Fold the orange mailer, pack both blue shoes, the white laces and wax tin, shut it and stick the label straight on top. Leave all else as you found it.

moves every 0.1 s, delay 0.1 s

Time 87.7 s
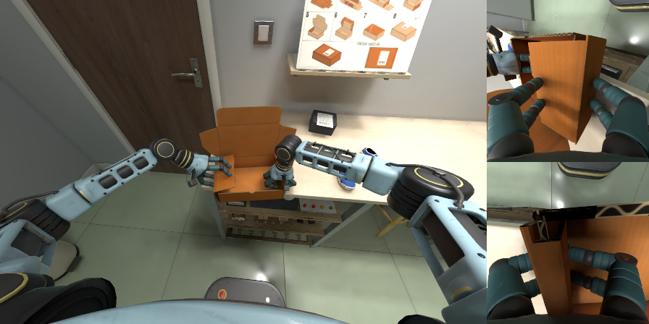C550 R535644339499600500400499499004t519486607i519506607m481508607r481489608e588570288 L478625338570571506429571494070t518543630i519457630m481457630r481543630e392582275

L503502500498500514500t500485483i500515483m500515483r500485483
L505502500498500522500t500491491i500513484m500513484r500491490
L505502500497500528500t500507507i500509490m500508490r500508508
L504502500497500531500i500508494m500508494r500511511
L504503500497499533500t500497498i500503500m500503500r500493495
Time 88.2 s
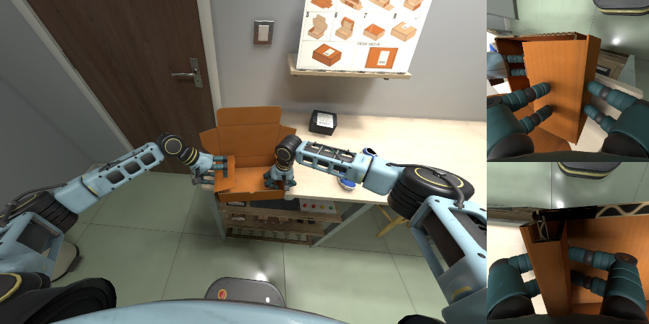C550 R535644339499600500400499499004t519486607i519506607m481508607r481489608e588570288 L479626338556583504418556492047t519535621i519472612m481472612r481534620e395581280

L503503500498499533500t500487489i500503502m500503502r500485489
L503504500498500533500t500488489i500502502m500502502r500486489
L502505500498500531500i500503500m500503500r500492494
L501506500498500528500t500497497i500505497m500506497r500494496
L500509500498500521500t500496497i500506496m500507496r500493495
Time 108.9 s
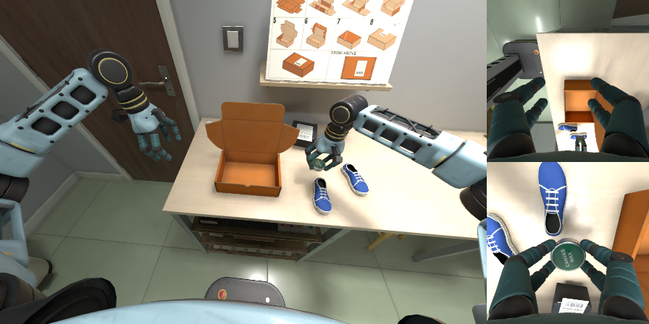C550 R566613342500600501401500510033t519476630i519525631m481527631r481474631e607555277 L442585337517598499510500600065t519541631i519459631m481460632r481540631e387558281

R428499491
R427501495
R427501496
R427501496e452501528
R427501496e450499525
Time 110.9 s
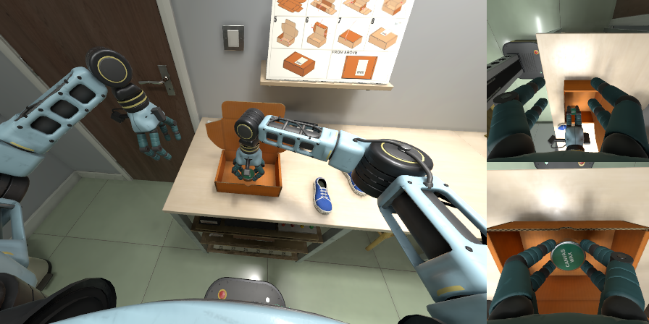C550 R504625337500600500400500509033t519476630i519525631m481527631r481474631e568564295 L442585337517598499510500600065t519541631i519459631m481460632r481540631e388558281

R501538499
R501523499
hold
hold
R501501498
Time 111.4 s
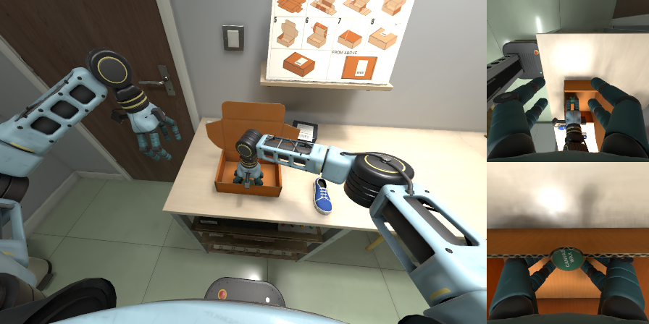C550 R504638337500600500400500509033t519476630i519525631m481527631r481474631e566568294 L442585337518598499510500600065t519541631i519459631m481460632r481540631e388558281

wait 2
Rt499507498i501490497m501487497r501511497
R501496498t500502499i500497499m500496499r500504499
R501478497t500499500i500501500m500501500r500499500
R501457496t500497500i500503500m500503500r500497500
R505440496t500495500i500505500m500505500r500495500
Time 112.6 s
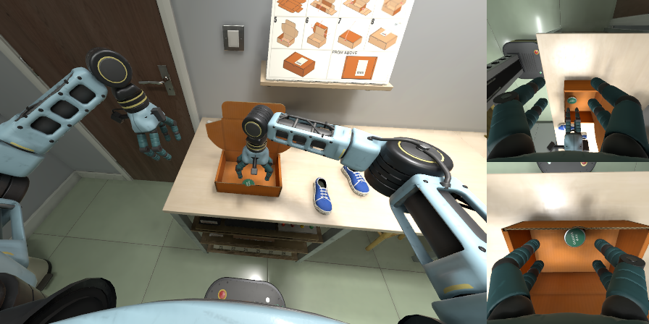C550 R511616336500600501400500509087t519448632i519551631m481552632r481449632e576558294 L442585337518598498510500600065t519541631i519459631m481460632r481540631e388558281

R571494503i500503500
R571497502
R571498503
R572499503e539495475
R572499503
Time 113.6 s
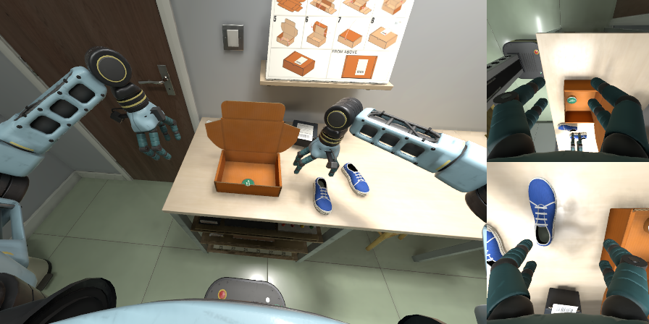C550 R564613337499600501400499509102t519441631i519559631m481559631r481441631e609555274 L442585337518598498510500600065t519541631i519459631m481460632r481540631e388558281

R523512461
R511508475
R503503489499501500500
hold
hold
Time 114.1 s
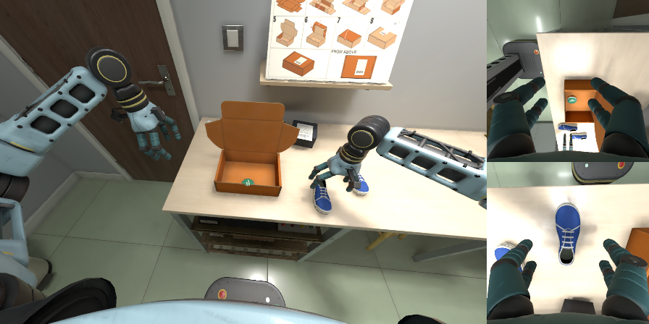C550 R574617325500600501401500510102t519441631i519559631m481559631r481441631e618556262 L442584337518598499510500600065t519541631i519459631m481460632r481540631e387558282

hold
R499518499500502500500t500505500i500494500m500495500r500506500
R499537499500505500500t500511500i500488500m500488500r500513500
R499548499t500511500i500489500r500512500e494513507
R500547499t500511500i500489500m500489500r500512500
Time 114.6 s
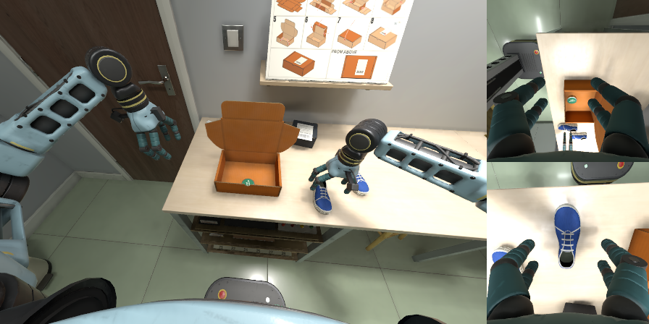C550 R574623325500600500401500513087t519449631i519552631m481552631r481449631e617559263 L442585337518598499510500600065t519541631i519459631m481460632r481540631e388558282

R500538499t500511500i500489500m500489500r500512500
R500529498t500511500i500489500m500489500r500512500
R500518498t500511500i500489500m500489500r500512500
R500509498500500500500t500512500i500489500m500489500r500512500
R500503499i500488500m500488500r500512500
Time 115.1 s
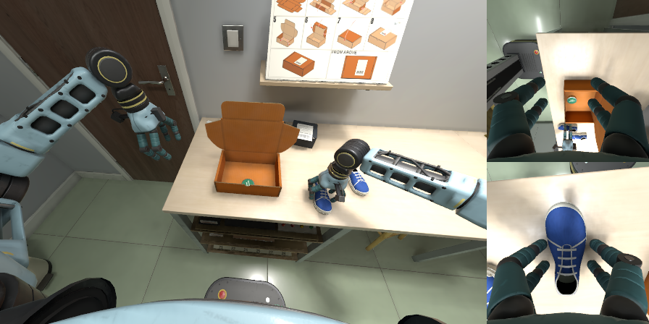C550 R574636324500600500401500515057t519464631i519538631m481538631r481464631e616562264 L442585337518598499510500600065t519541631i519459631m481460632r481540631e387558281

Rt500498500i500500499m500488500r500512500
Rt500501500i500499500r500507500
Rt500508498i500491498m500494498r500505498
Rt500514497i500483497m500488496r500512496
Rt500516496i500478495m500482494r500518494
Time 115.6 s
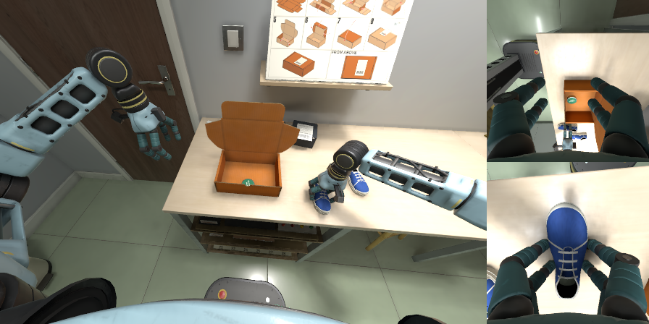C550 R574637324500600500401500515051t519468631i519534631m481528632r481474632e616562264 L442585337518598498510500600065t519541631i519459631m481460632r481540631e388558281

hold
hold
hold
Rt500511498m500484495
hold
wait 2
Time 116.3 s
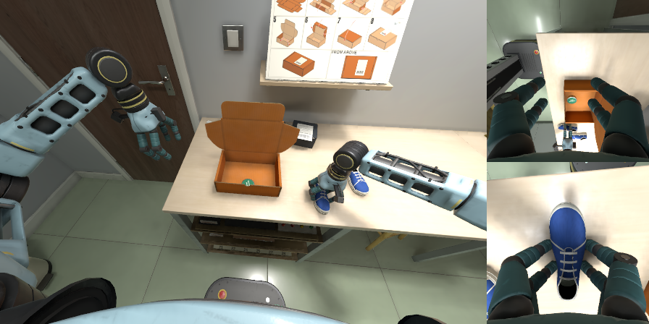C550 R574637324500600500401500515042t519472630i519530631m481525630r481477630e616562264 L442585337518598498510500600065t519541631i519459631m481460632r481540631e388558281

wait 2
R500478499
R499456500
R498439506500499501500
R496435513500498502500
R489445528501495507500
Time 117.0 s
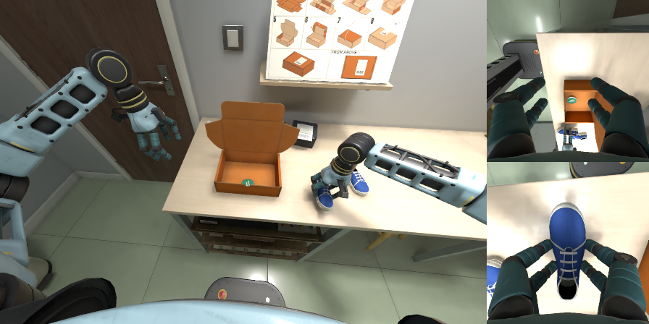C550 R573627325500600500401500515042t519472630i519530631m481525630r481477630e617560263 L442585337518598498510500600065t519541631i519459631m481460632r481540631e387558281

R481458541501493511500e483490526
R466473542501494510500e475494534
R451484535501496507500e468497539
R438492524e464499539
R431497515
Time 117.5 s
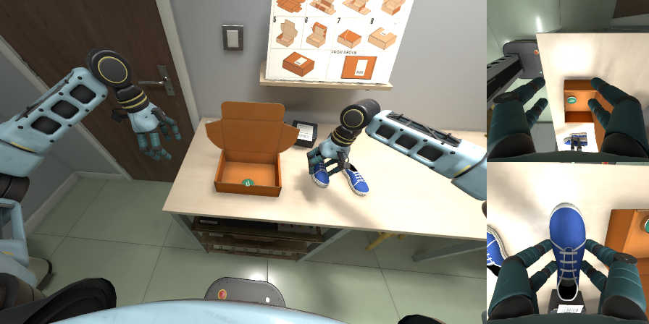C550 R564612338489599500401489508042t519472630i519530631m481525630r481477630e610556272 L442585337517598498510500600065t519541631i519459631m481460632r481540631e387558281

R429499510
R429499509
R429499508
R429500509
R429500508e446500526
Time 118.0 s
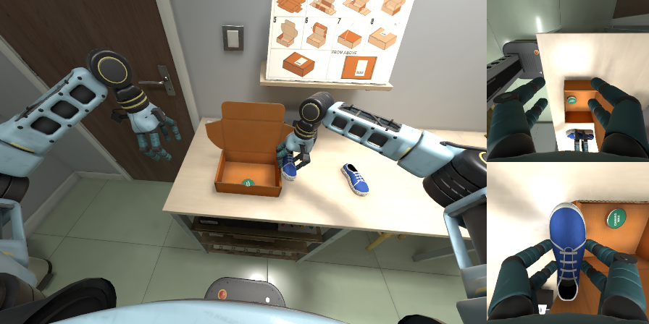C550 R538611344489599500401489508042t519472630i519530631m481525630r481477630e595557286 L442585337517598499510500600065t519541631i519459631m481460632r481540631e388558281

R429500508e441498524
R429499508e438496520
R429499508
R429500508
R433500508
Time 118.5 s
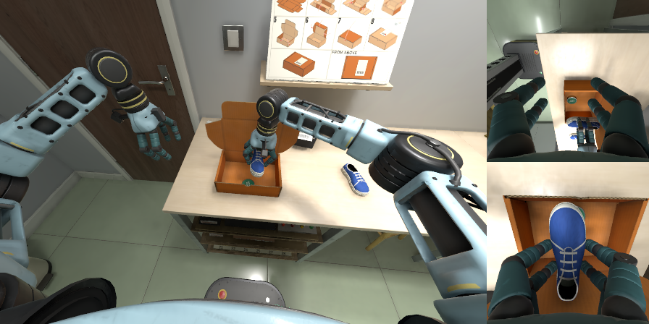C550 R510611347489599500401489508042t519472630i519530631m481525630r481477630e572556295 L442585337518598498510500600065t519541631i519459631m481460632r481540631e388558281

R451499505
R472499502
hold
hold
hold
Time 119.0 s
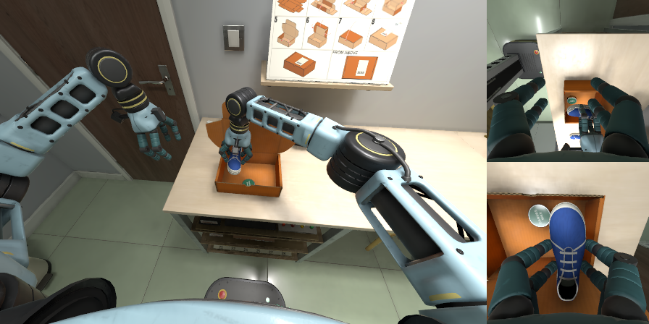C550 R492611350489599500401489508042t519472630i519530631m481525630r481477630e554556296 L442585337518598498510500600065t519541631i519459631m481460632r481540631e388558281

hold
R501522499501500500500
R501544498
R502559498
R502559498501500501500
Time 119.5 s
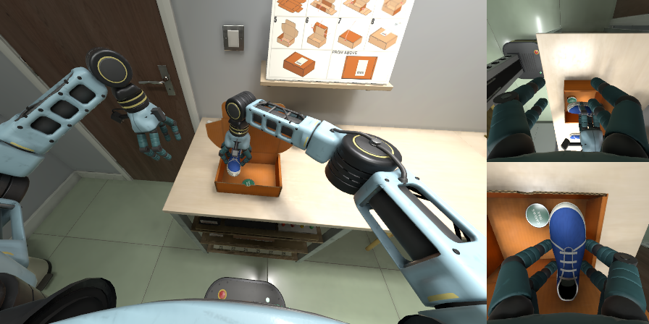C550 R492616350489599501401488508042t519472630i519530631m481525630r481477630e553558296 L442585337518598499510500600065t519541631i519459631m481460632r481540631e388558281

R501549499
R501537498e492515496
R501522498
hold
hold
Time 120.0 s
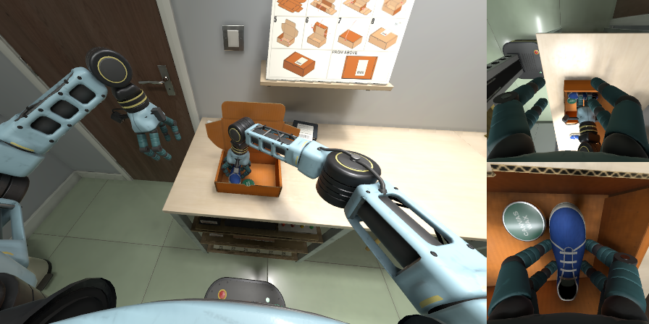C550 R492635350488599501401488508042t519472630i519530631m481525630r481477630e551567294 L442585337518598498510500600065t519541631i519459631m481460632r481540631e388558281

hold
R501500499
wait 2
Rt500508498i500486497m500488497r500511497
R501494498t500503499i500495499m500496499r500504499
R501471497t500499500i500501500m500501500r500499500
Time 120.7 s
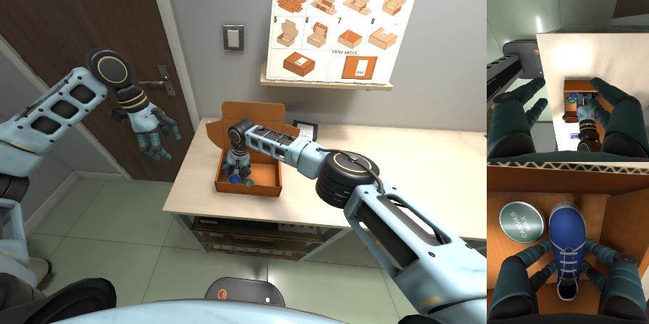C550 R492636350488599501401488508042t519472630i519530631m481525630r481477630e550567294 L442585337518598498510500600065t519541631i519459631m481460632r481540631e388558281

R504445495t500497500i500503500m500503500r500497500
R517430492t500496500i500504500m500504500r500495500
R535431490t500483500i500516500m500519500r500478500e546470505
R558450488t500472500i500527500m500529500r500468500e561477500
R576472488t500477500i500522500m500526500r500472500e571487492
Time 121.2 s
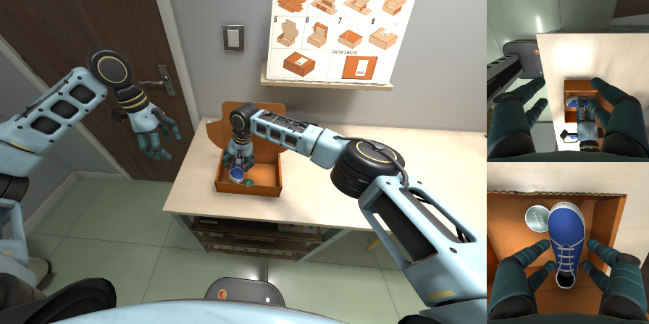C550 R495619348488599502401488508058t519464631i519537631m481533631r481469631e560560296 L442585337518598498510500600065t519541631i519459631m481460632r481540631e388558281

R587489487e576496483
R592497487e574500476
R593500487i500501500e570499470
R593501487r500499500
R594501487
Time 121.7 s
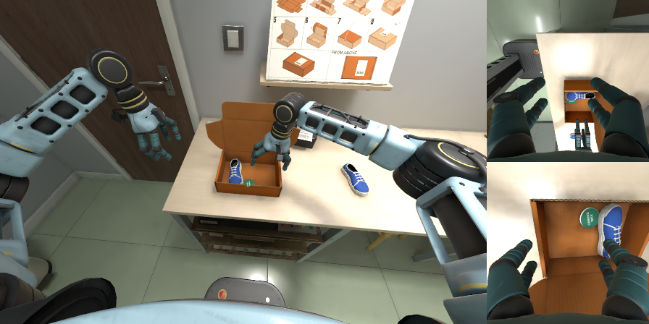C550 R526612344487599503401487508102t519441631i519559631m481558631r481442631e588557289 L442585337518598498510500600065t519541631i519459631m481460632r481540631e388558281

R594501487
R594502489499499499500
R594503491499498498500
R593505495499493496500e529496467
R593507499500489494500
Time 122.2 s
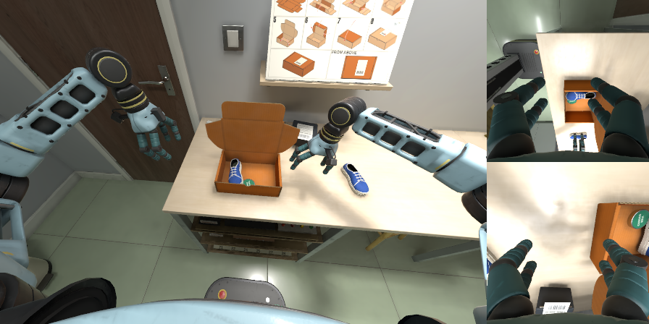C550 R562612341487599502401487507102t519441631i519559631m481558631r481441631e609557274 L442585337518598498510500600065t519541631i519459631m481460632r481540631e387558281

R592508503500485493500
R592509505501484492500
R592510506500483492500
R587509506500483492500
R565507504500488494500
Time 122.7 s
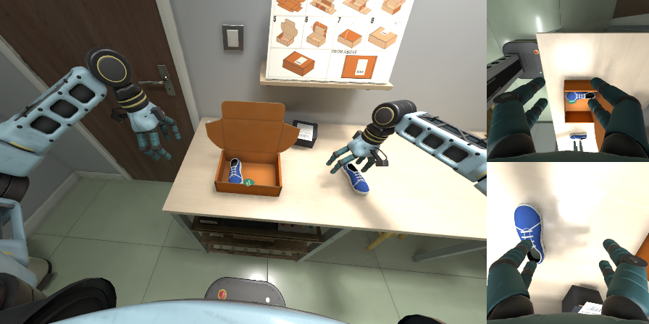C550 R597615342495600501401495489102t519441631i519559631m481558631r481441631e615556266 L442585337518598499510500600065t519541631i519459631m481460632r481540631e387558281

R538504501
hold
hold
hold
hold
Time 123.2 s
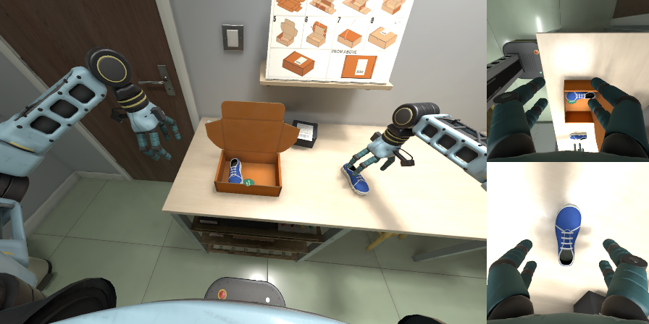C550 R614617343499600500402499478102t519441631i519559631m481558631r481441631e615556266 L442585337518598499510500600065t519541631i519459631m481460632r481540631e387558281

R499518499500504499500t500507500i500494500m500494500r500507500e497503503
R499536498500508499500t500513500i500488500m500488500r500513500e496508504
R499547497t500513500i500489500m500488500r500512500
R499547497500505500500t500513500i500489500m500488500r500512500
R499538498t500513500i500489500m500488500r500512500
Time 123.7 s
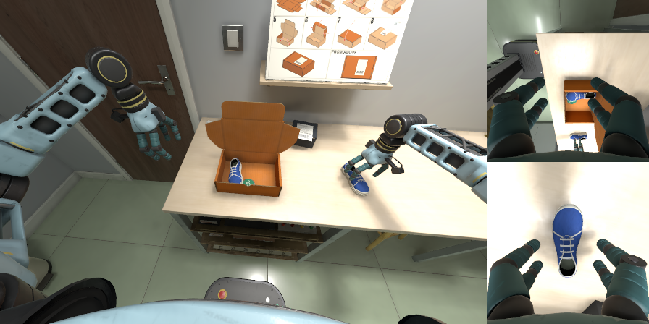C550 R614627343501600500401501485078t519454631i519548631m481548631r481452631e615558267 L442585337518598498510500600065t519541631i519459631m481460632r481540631e387558281

R499529498t500513500i500489500m500488500r500512500
R500517499t500512500i500489500m500488500r500512500
Rt500508500i500488500m500488500r500512500
R499504499t500497500i500488500m500488500r500512500
R499503499i500501500m500488500r500512500
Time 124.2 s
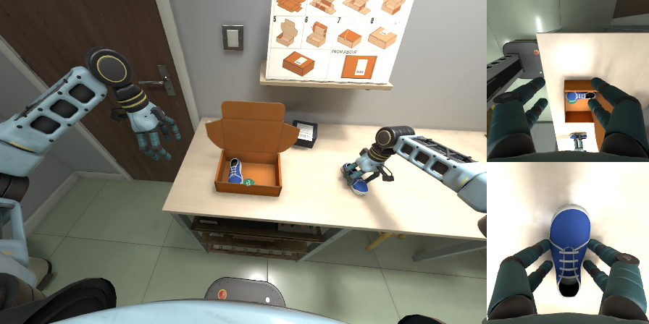C550 R614636343500600500401500486050t519469631i519535632m481530631r481470631e613562268 L442585337518598499510500600065t519541631i519459631m481460632r481540631e388558282

Rt500504500i500497499m500497499r500502499
Rt500511499i500490498m500494498r500509498
Rt500516497i500481496m500486495r500517495
Rt500515497i500480496m500483495r500518495
Ri500480495
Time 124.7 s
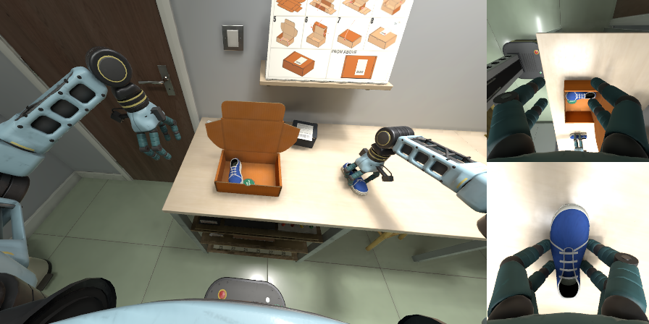C550 R614636343501600500401501486046t519471630i519533631m481526631r481474631e613562268 L442585337518598499510500600065t519541631i519459631m481460632r481540631e388558282

Ri500480495
hold
hold
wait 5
R499479499
R497458498
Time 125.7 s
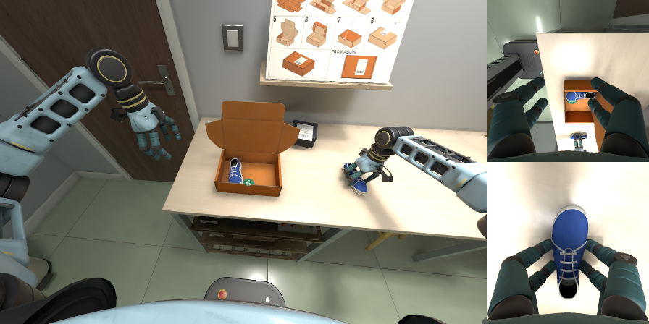C550 R614636343501600500401501486042t519472630i519530631m481523630r481475630e613562268 L442585337518598499510500600065t519541631i519459631m481460632r481540631e388558282

R488440498500501500500
R475437496500502499500
R457449495500504497500
R444464494500505496500e497488506
R434478494500506495500e492490513
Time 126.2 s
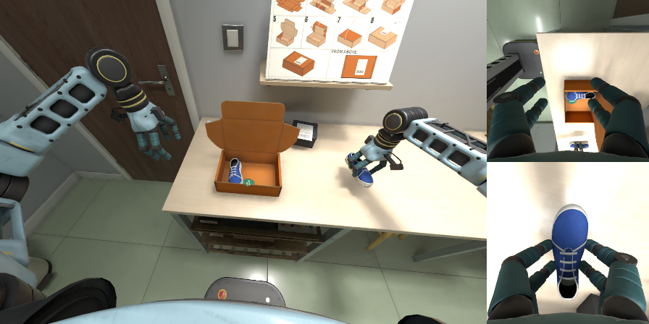C550 R608619342502600501401502487042t519473630i519531631m481523630r481475630e616556266 L442584337517598499510500600065t519541631i519459631m481460632r481540631e387558281

R429485493499506495500
R427489493499507494500
R426491494499507495500
R426493496500506495500
R426494499
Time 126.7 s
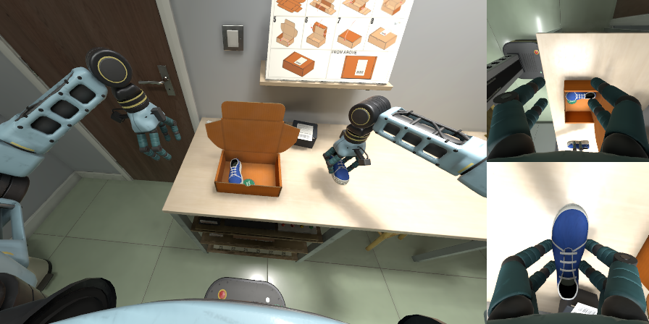C550 R582612340510600500401510496042t519473630i519531631m481523630r481475630e611554272 L442585337517598498510500600065t519541631i519459631m481460632r481540631e387558281

R427496502
R428498505e459499534
R428499507 Le500499500
R428499508
R428499508
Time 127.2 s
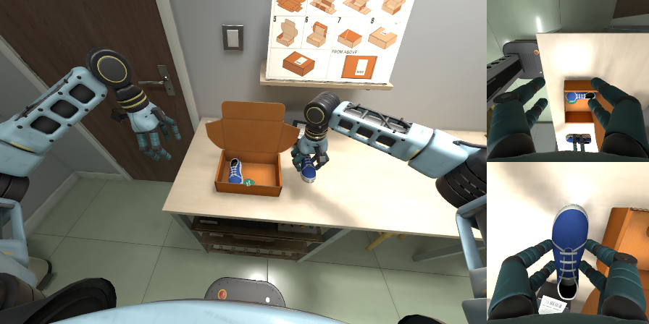C550 R554611341513599499401513499042t519473630i519531631m481523630r481475630e598554284 L442585337517598499510500600065t519541631i519459631m481460632r481540631e388558281

R428500509
R428500509
R432500508
R450499505
R471499502
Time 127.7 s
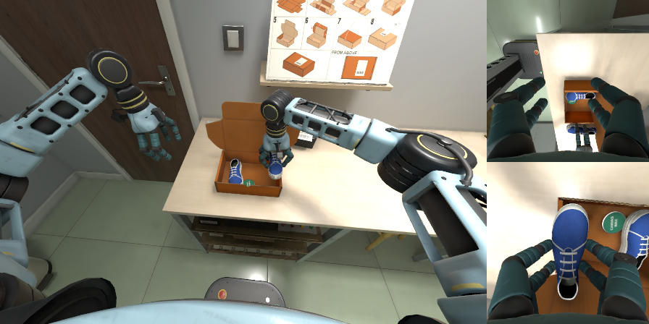C550 R526612345513599499401512499042t519473630i519531631m481523630r481475630e576555294 L442585337517598498510500600065t519541631i519459631m481460632r481540631e388558281

hold
hold
hold
hold
R502522500
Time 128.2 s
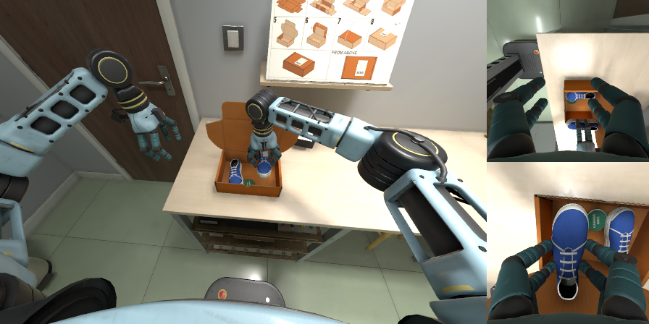C550 R518612346512599499401512499042t519473630i519531631m481523630r481475630e569555296 L442585337518598499510500600065t519541631i519459631m481460632r481540631e388558281

R504544501
R504559501
R503559501
R502550499501500500500
R501538499e492515498
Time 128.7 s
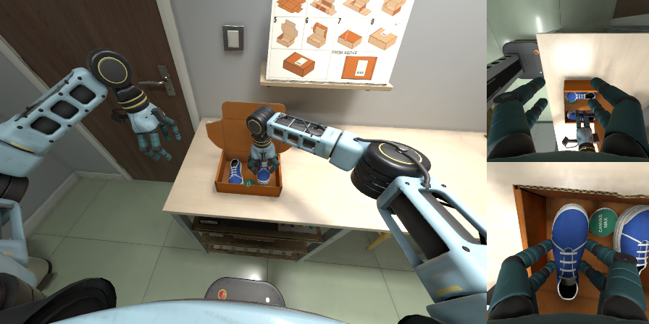C550 R519626347512599499401512499042t519473630i519531631m481523630r481475630e568562295 L442585337518598498510500600065t519541631i519459631m481460632r481540631e388558281

R501523498
hold
hold
hold
R501501499
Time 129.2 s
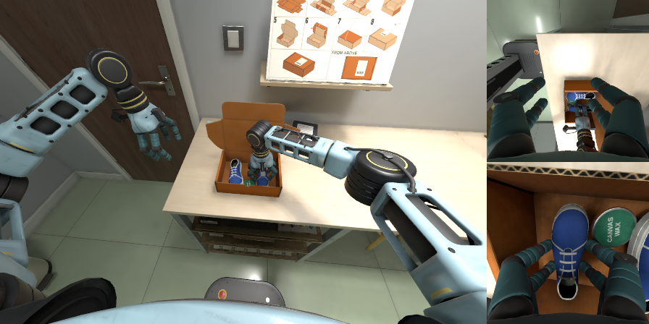C550 R519636347512599500401512500042t519473630i519530631m481523630r481475630e566566295 L442585337518598499510500600065t519541631i519459631m481460632r481540631e388558281

hold
Rt500508498i500487497m500490497r500512497 L499500500500497501500t500495500i500504500m500504500r500496500
R501500499t500503499i500496499m500497499r500504499 L486505502498484504500
R501496499t500499500i500501500m500501500r500499500 L472511505496469508500t500499500i500501500m500500499r500499500
R501477497t500497500i500503500m500503500r500497500 L460516507495456511500t500496499i500507499m500507499r500493499
R502455496t500495500i500504500m500504500r500495500 L454519508496450512500t500499500i500500499m500501500r500499500
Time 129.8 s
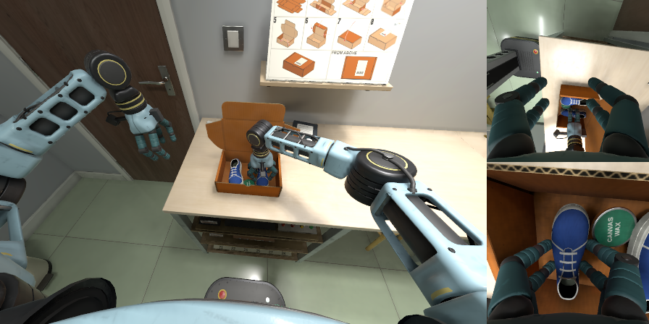C550 R519636347512599500401512499046t519471630i519532631m481525630r481473631e566566295 L437587338513599499491502600059t519537631i519462631m481462631r481538631e387558280

R506437493t500487500i500512500m500516500r500485500 L452519507497447513500t500495500i500506500m500506500r500494500
R512432490500498500500t500489501i500509501m500515501 L452519507499447513500t500501500i500499500m500499500r500501500
R519442488499489502500t500494500i500505500r500491500 L452519507501446513500
R526456487497480504500t500499500m500504500e533480494 L452519508503446513500
R532469487497472505500i500499500 L452520508505446513500
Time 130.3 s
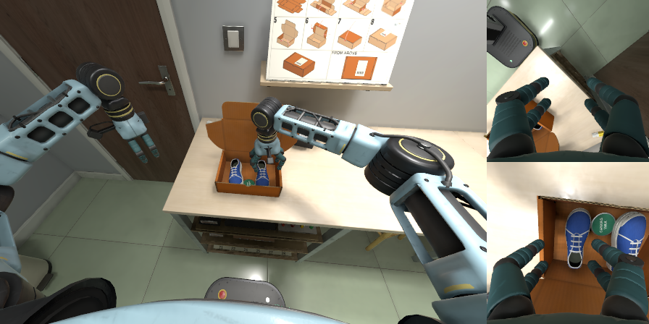C550 R522614344511599500401511494067t519459631i519542631m481540631r481460631e574558295 L418595341497600500428498570054t519535631i519465631m481465631r481535631e384558276

R537478485497468506500 L452519508507447513500
R541482484498466507500 L452519508508447513500
R543484483498465507500 L452519508510448512500
R544485483499465506500 L452520508512448512500
R543485483500466506500 L452520508514448513500
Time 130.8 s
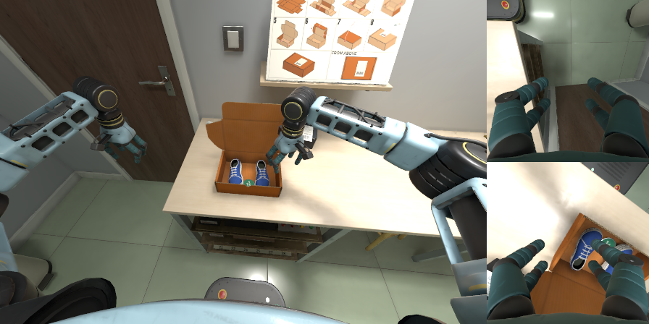C550 R536606339502600501412502453066t519459631i519541631m481541631r481460631e591554289 L398603345480598500402480505055t519536631i519464631m481464631r481536631e383559274

R542484483501466506500 L452520508516449513500e500504500
R540481483501466506500e536494471 L452519509518449513500e501503502
R539478482502466506500 L452519509520450512500
R536475482502466506500 L451519509521450512500
R534472482503466506500 L451520508523451511500
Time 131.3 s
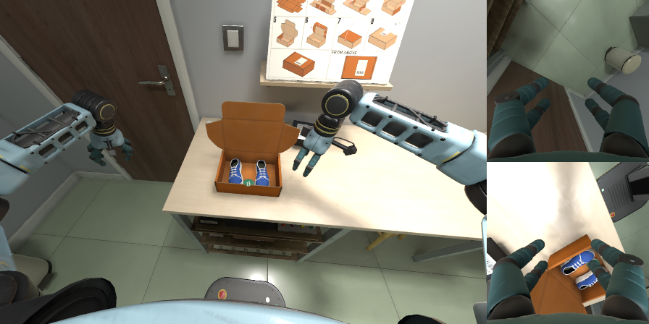C550 R552599333493600502442498419066t519459631i519541631m481541631r481460631e606552277 L378611349464593501427472437055t519536631i519464631m481464631r481536631e382560273

R532469482503466506500 L452520508524452512500
R531467482504466506500 L452520509526453512500
R528468483504468506500 L455519508526456511500
R521477487503476504500 L467513506520468508500
L481507503513482505500
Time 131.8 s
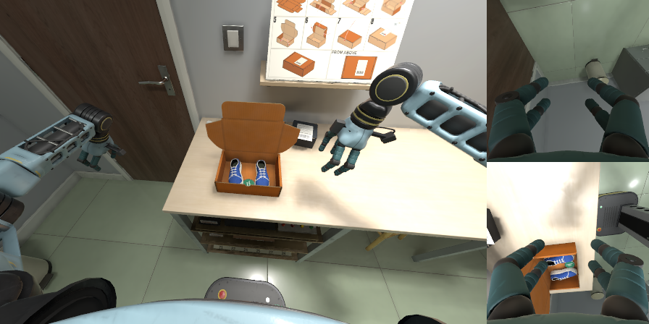C550 R564587326484599502483499401066t519459631i519541631m481541631r481460631e616550266 L359618352449586502484492402056t519536631i519464631m481464631r481536631e384564275

L493502501
hold
hold
hold
hold
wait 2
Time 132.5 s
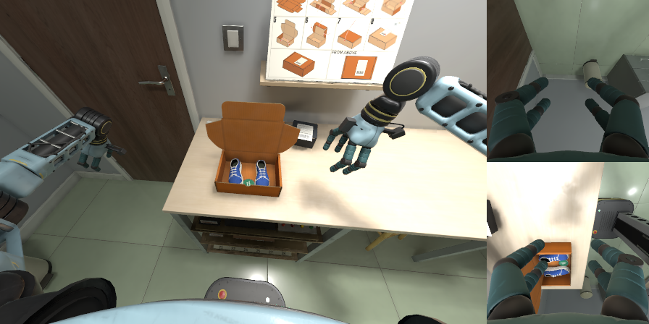C550 R565585325483599501491500400066t519459631i519541631m481541631r481460631e617550263 L356620353446584503495500400056t519536631i519464631m481464631r481536631e385565275

hold
L501499499
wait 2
B500501498
B500504490
B500508478
B501512465
B501516454
B502519444
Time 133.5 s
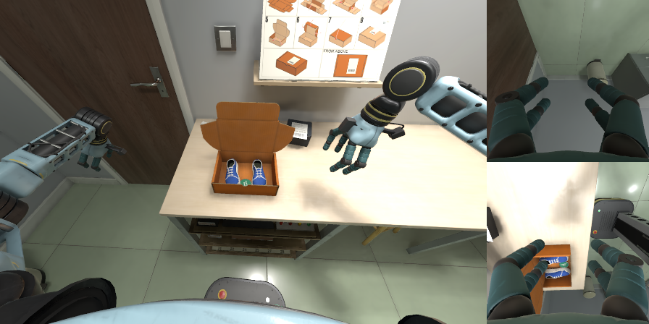C550 R565585325483599501491500400066t519459631i519541631m481541631r481460631e617550264 L356620353446584503495500400056t519536631i519464631m481464631r481536631e384565275

B502522436
B503524429
B503526423
B503527419
B503528418
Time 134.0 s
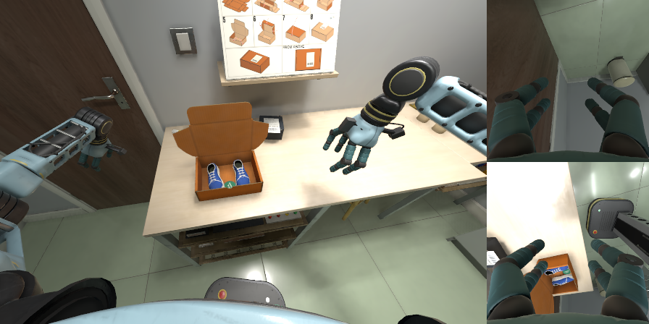C550 R565585325483599501491500400066t519459631i519541631m481541631r481460631e617550264 L356620353446584503495500400056t519536631i519464631m481464631r481536631e385565275

B503528418
B503527420
B503526423
B502524429
B502522436
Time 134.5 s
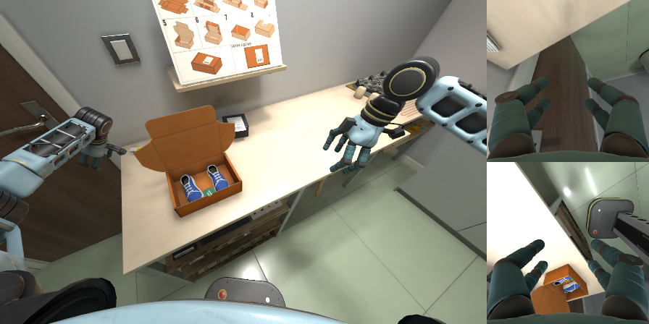C550 R565585325483599501491500400066t519459631i519541631m481541631r481460631e618550264 L356620353446584503495500400056t519536631i519464631m481464631r481536631e385565275

B502519446
R501499498 B501515455
B501511466
B500507478
B500504490
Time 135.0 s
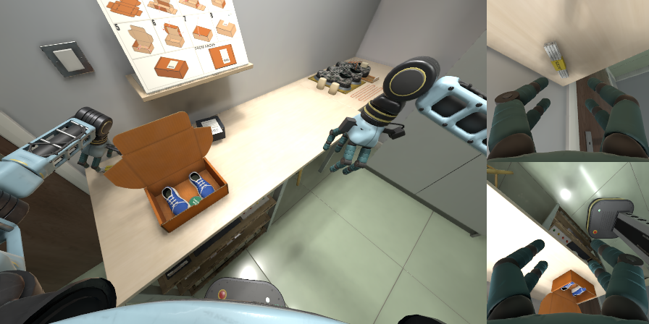C550 R566585325483599501491500400066t519459631i519541631m481541631r481460631e618550263 L356620353446584503495500400056t519536631i519464631m481464631r481536631e385565275

hold
hold
hold
hold
L491515501500495499500t500495500i500505500m500505500r500495500
L482531502500491499500
